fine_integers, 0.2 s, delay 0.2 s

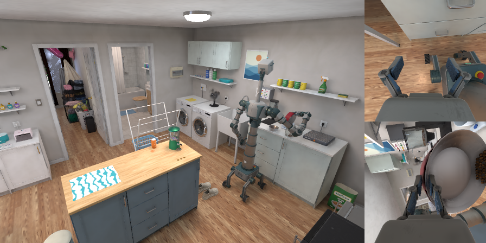R 499 -266 1245, 37 89 -26, -18 -20 -96, 16. L 208 224 580, 58 -7 -81, -13 -99 -1, 96. Base. Camera -2212 -1326 2173, 55 74 -39, 80 -59 0
49854,-26616,124479,-17824,4417,-2176,1583,20845,22434,58006,29537,-2017,9564,9600,0,0,0

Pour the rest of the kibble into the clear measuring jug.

49825,-27609,124422,-17239,4472,-1973,0,20830,22415,58020,29521,-2006,9564,9600,-2,-6,0
